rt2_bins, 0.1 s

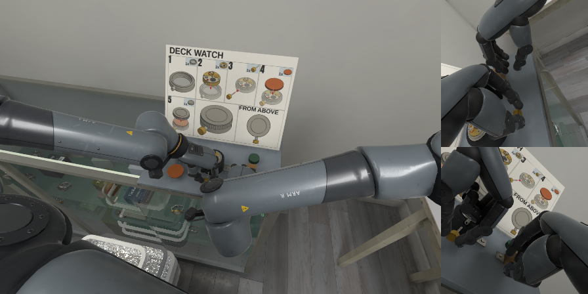R 432 102 61, 43 4 -90, 90 10 43, 8, tips 17 34 123, 25 59 124, 6 59 125, -14 59 121. L 416 196 49, 0 -2 -100, -48 88 -2, 0, tips 17 -35 123, 25 -59 125, 6 -44 66, -13 -41 59. Base. Head 22 50. Camera 122 29 591, 60 24 -77, 37 -93 0

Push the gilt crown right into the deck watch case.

0 128 128 128 128 128 128 232 128 128 128 128 128 128 128 128 128 128 128 128 128 128 128 128 128 128 255 128 128 128 128 128 128 128 128 128 128 128 128 128 128 128 128 128
